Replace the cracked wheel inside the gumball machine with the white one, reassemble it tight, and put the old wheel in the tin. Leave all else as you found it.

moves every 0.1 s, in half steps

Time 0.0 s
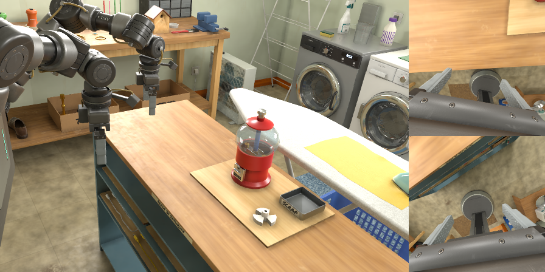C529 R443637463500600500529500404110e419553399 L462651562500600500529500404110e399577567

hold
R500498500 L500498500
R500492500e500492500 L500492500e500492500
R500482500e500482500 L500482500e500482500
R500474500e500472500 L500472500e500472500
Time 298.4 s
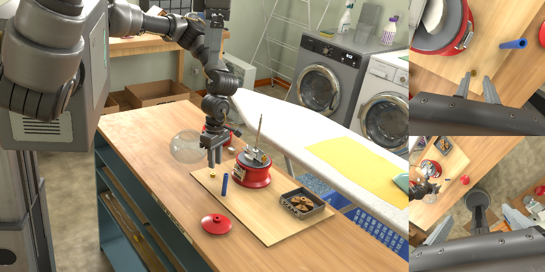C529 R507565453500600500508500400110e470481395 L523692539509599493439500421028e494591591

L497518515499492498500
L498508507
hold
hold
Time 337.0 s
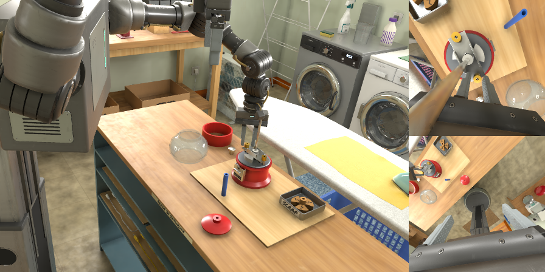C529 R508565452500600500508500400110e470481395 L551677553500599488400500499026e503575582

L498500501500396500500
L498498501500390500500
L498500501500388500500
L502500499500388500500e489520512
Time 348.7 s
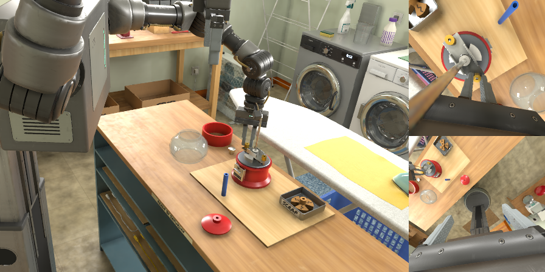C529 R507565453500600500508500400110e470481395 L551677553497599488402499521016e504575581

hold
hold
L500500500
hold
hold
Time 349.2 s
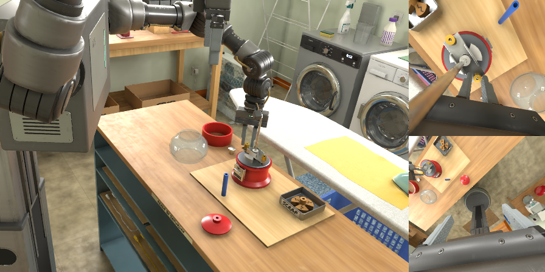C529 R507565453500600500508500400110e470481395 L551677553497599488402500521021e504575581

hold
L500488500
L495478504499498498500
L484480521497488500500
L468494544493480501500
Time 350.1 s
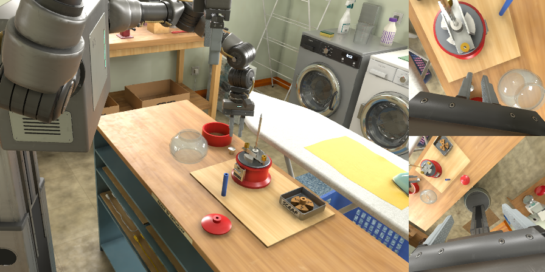C529 R507565453500600500508500400110e470481395 L540677569502598478400501495024e489576600

L447524574486464499500
L448524573486466499500
L447524574487466497500
L448524573488466494500
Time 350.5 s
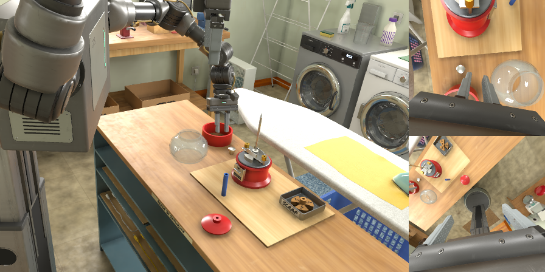C529 R507565453500600500508500400110e470481395 L529682585510595470405500469024e471580612

L450522572488468494500
L456518564489470496500
L465516552492476496500
L472512538493482495500
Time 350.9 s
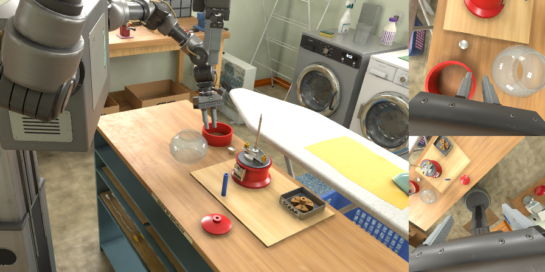C529 R507565453500600500508500400110e470481395 L519687599520592466414500449024e456583619

L482508525496488495500
L489504514499492498500
L495502507
hold
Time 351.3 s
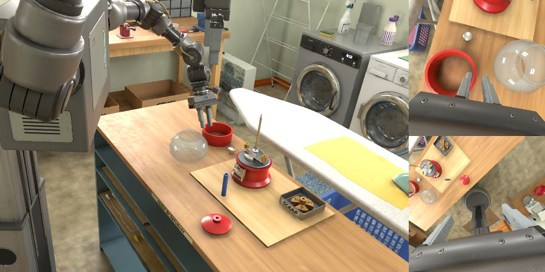C529 R507565453500600500508500400110e470481395 L516688603524591466418500443024e452583620

hold
hold
L500500500
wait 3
L499504498
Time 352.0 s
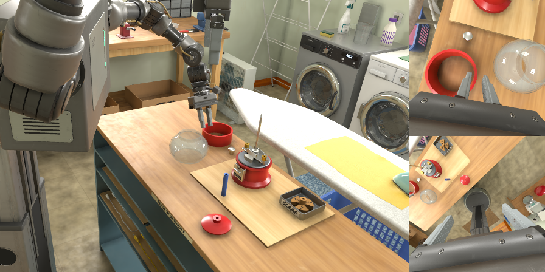C529 R507565453500600500508500400110e470481395 L516688603524591466417500444024e452583620

L499508498
L500516500
L500524500
L500534500
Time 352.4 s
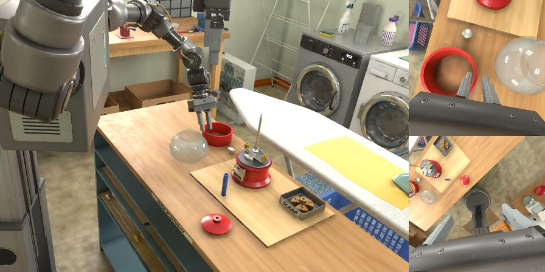C529 R507565453500600500508500400110e470481395 L516693603524591465417500444024e453585619

L500538500
L500536500e515518490
L500528500e514512491
L500518500
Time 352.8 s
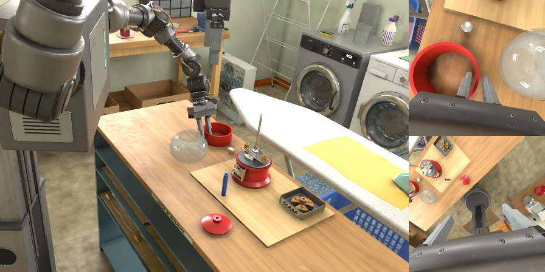C529 R507565453500600500508500400110e470481395 L516700603524591465417500444024e457589617

L499512498
hold
hold
L498500501500498500476
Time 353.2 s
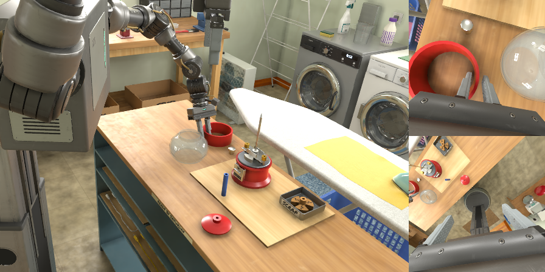C529 R507565453500600500508500400110e470481395 L516701603524591466418500443024e457590617

hold
L500500500
hold
hold
hold
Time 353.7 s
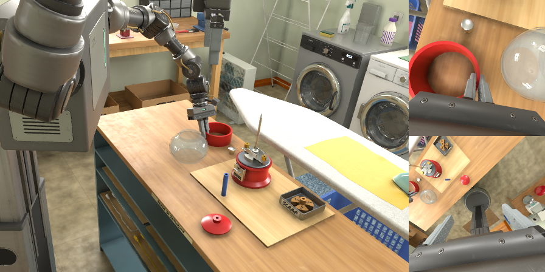C529 R507565453500600500508500400110e470481395 L516701603524591466418500443007e457590617

L500488500
L502472499499502498500
L508452488
L517436473
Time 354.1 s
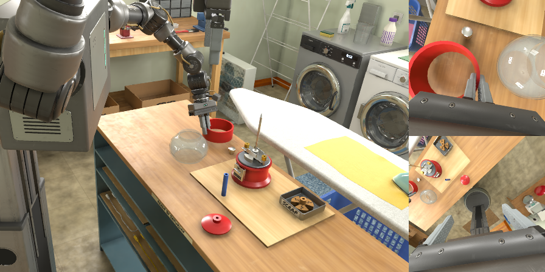C529 R507565453500600500508500400110e470481395 L517694601524590465417500443007e455587618

L526424456500500500500
L536418443
L540416439
L542416438e522464498
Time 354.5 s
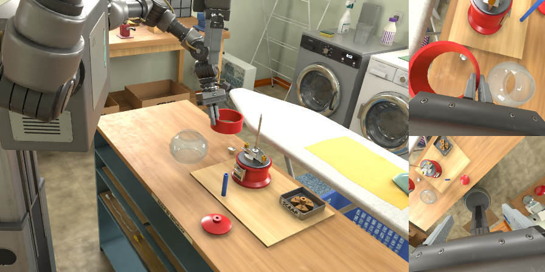C529 R507565453500600500508500400110e470481395 L525677590524591465418500443007e455580620

L539418437
L539416437
L539416437
L541416436
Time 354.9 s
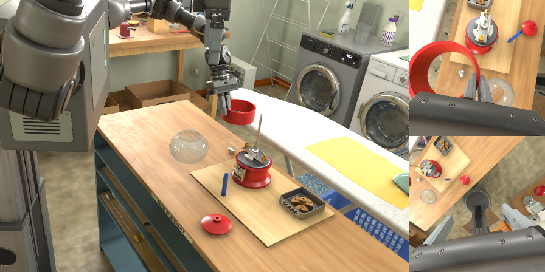C529 R507565453500600500508500400110e470481395 L533659576524591465418500443007e461573618

L539418437
L539418437
L541418436
L538420436e545458473
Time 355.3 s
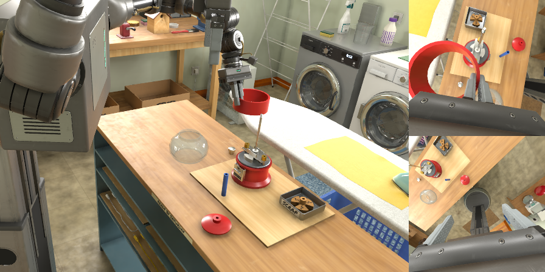C529 R507565453500600500508500400110e470481395 L542642563524591465418500443007e470567614

L532428438
L526438440
L520454442
L513470443
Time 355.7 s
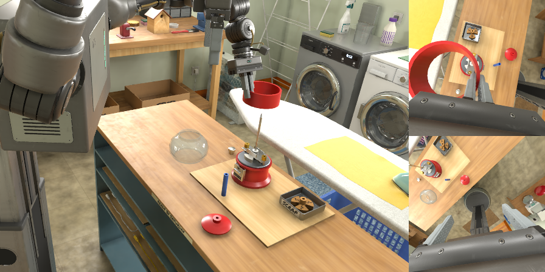C529 R507565453500600500508500400110e470481395 L547630550524591465418500443007e478560608

L504486445
L498498447
L495506453
L492508458
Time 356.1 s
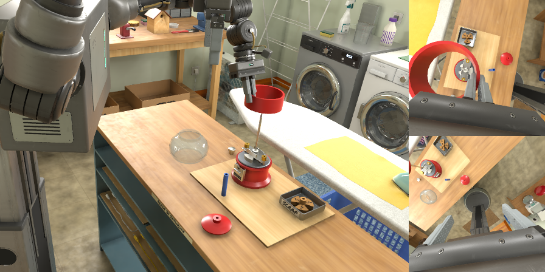C529 R507565453500600500508500400110e470481395 L547630539524591465418500443007e484559604

L492508465
L494506474
L496502483
L497502490
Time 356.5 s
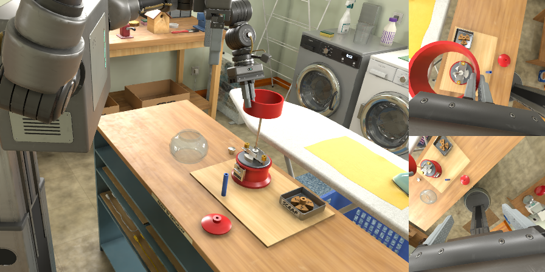C529 R507565453500600500508500400110e470481395 L546631534524590465418500443007e486560602

L499500496
hold
hold
L499504498502500499500e500492500
L499512498e502498499
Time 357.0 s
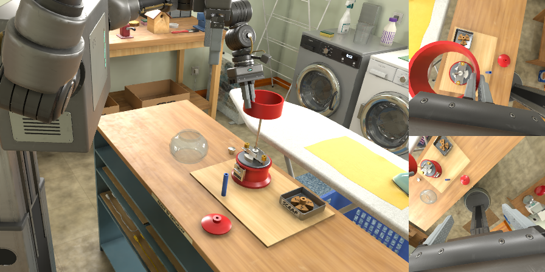C529 R507565453500600500508500400110e470481395 L546632534524591465417500443007e487560601

L500524500
L500538500
L500554500
L500566500
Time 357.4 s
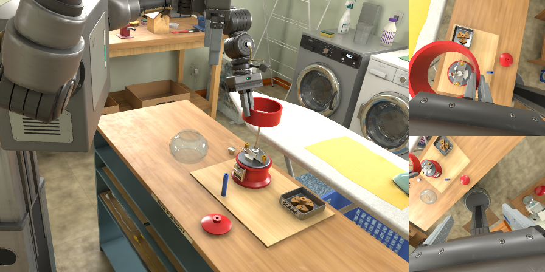C529 R507565453500600500508500400110e470481395 L546640534524591465417500444007e488565601

L498578501
L500584500
L500586500e507544492
L500582500
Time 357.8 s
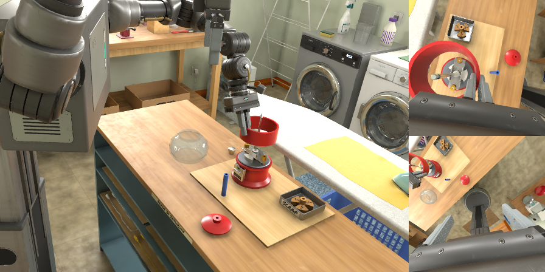C529 R507565453500600500508500400110e470481395 L546658534524591465417500444007e489575600

L499572498
L499562498
L500544500
L500528500
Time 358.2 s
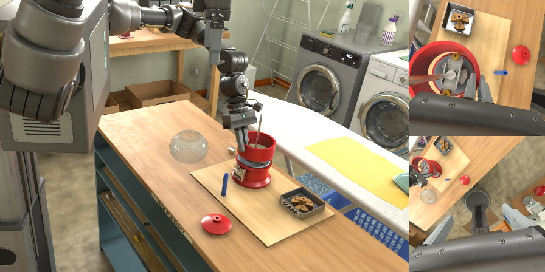C529 R507565453500600500508500400110e470481395 L546672533524591465417500444007e490583598

L499516498
L500508500
hold
hold
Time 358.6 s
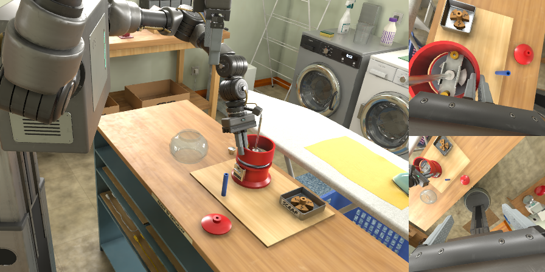C529 R507565453500600500508500400110e470481395 L546675533524591465417500443007e490585597

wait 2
L497500500
L497504500
L500508500
L500512500
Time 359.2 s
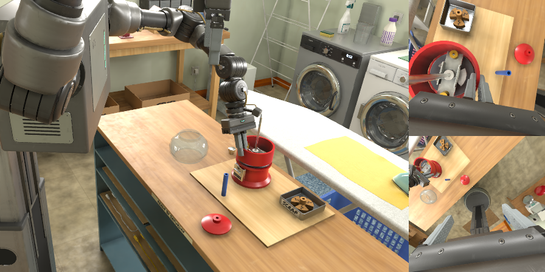C529 R507565453500600500508500400110e470481395 L546676533524591465417500444007e490585597

L500514500
L500514500
L500510500
L498506501
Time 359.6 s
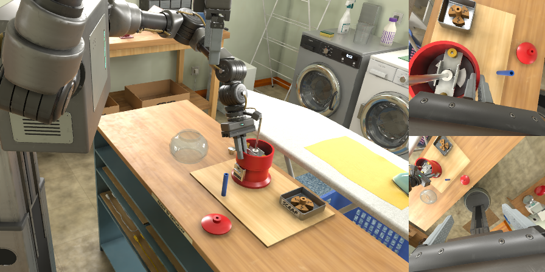C529 R507565453500600500508500400110e470481395 L546679534524591465418500443007e490587596

hold
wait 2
L500500500500500500519
hold
hold
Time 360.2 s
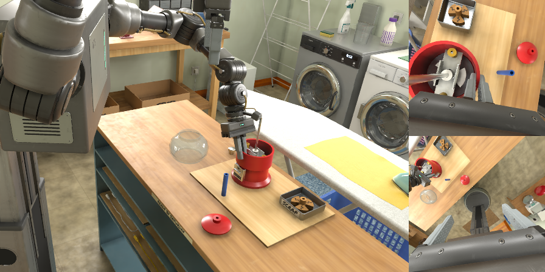C529 R507565453500600500508500400110e470481395 L546679534524591465417500444011e490587596

hold
hold
hold
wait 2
L500488500
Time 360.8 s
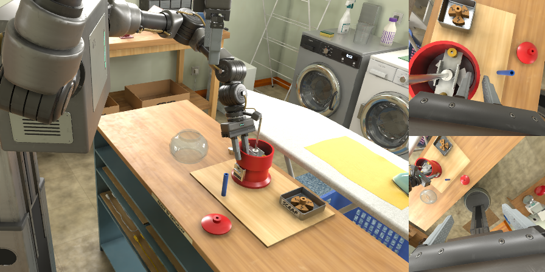C529 R507565453500600500508500400110e470481395 L546679534524591465417500444026e490588596

L499474498
L499458498e502466506
L497450497501500502500e504462505
L495458491504502502500
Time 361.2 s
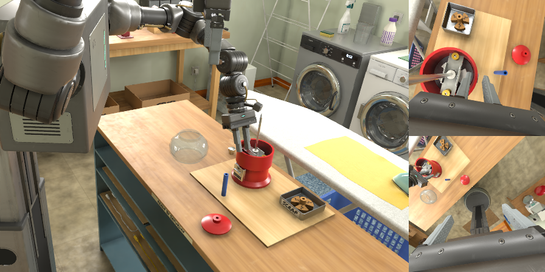C529 R507565453500600500508500400110e470481395 L546670533524591466417500444026e490582598

L489478486507502505503
L488492482508500507500
L484504477512500508503
L479514471516500510500
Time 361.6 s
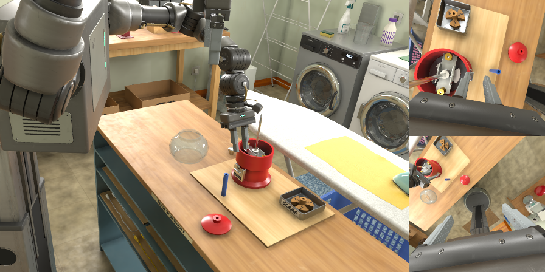C529 R507565453500600500508500400110e470481395 L542669529519594473417500444030e494579594

L476518468519500513500
L473522463521500514500
L470526460523500515505
L470526463521500514500
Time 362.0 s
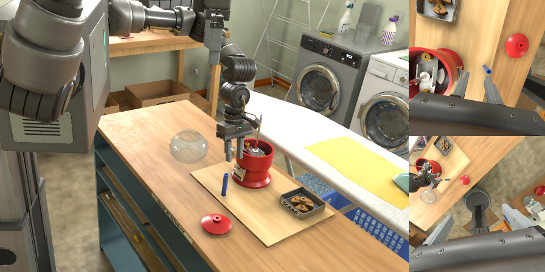C529 R507565453500600500508500400110e470481395 L536674521509599488417500444035e504580581

L474524467519500513500
L479518474516500510500
L484514480512500508500
L489510486508500507500
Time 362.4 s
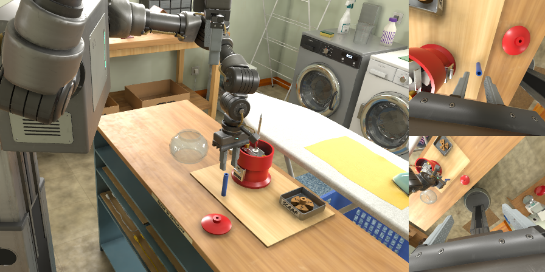C529 R507565453500600500508500400110e470481395 L532678515501600498417500444035e510582568

L492506491505500503500
hold
hold
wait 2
L499500498
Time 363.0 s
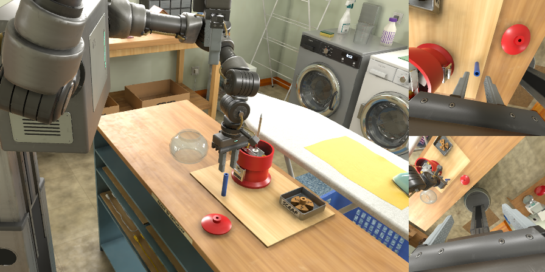C529 R507565453500600500508500400110e470481395 L532679515501600500417500444035e511582565

hold
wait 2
L500506500
L500512500501498502500
L498522501
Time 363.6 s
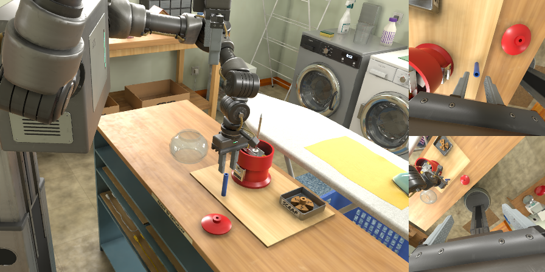C529 R507565453500600500508500400110e470481395 L532680515500600500418500443035e511583564

L500530500
L500534500
L500532500
L500524500
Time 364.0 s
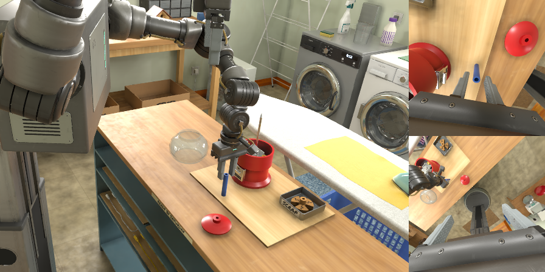C529 R507565453500600500508500400110e470481395 L531687515500600500418500443035e511588563

L499514498
hold
L500502500
L500500500500500500477
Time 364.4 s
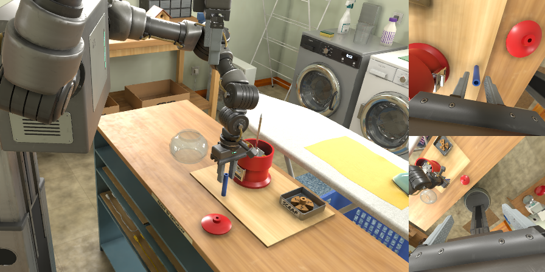C529 R507565453500600500508500400110e470481395 L531689515500600500418500443035e511589563

hold
hold
hold
hold
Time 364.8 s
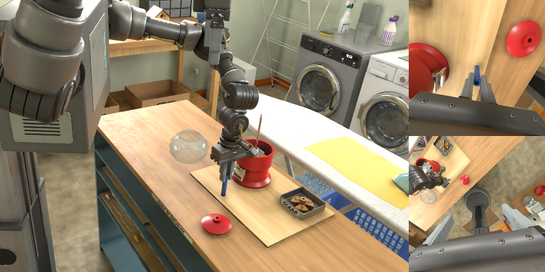C529 R507565453500600500508500400110e470481395 L531689515500600500418500443015e511589563

hold
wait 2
L500488500
L501472502e502474506
L505450506e503460510
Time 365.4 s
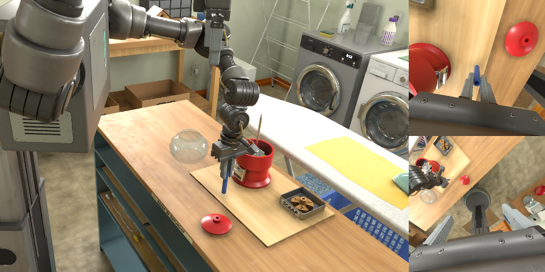C529 R507565453500600500508500400110e470481395 L532685515500600500418500443015e511587563

L509432511e501452517
L515414516e501438520
L523400522500502500500
Re500500500 L525398524e496416521
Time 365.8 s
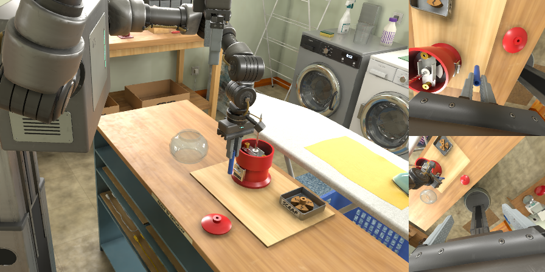C529 R507565453500600500508500400110e470481395 L536666519500600500417500444015e511574568

L526398525e493402516
L527402527e491400508
L527408530e486414509
L531414532e485434510
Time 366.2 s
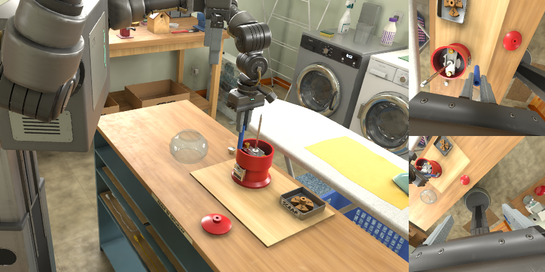C529 R507565452500600500508500400110e470481395 L541645525500600500417500444015e509554570

L535422536e485446507
L537430539e484440500
L540436540e485444497
L537442537e489460496
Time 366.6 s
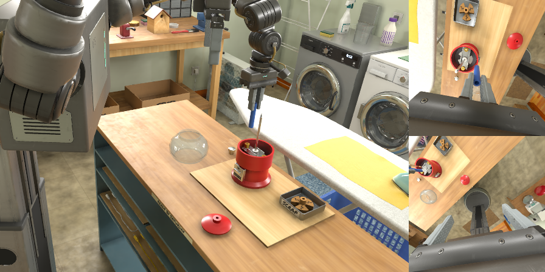C529 R507565453500600500508500400110e470481395 L550630533500600500417500444015e505542571

L533452535e493472495
L528462529e495478494
L523470522
L515480516
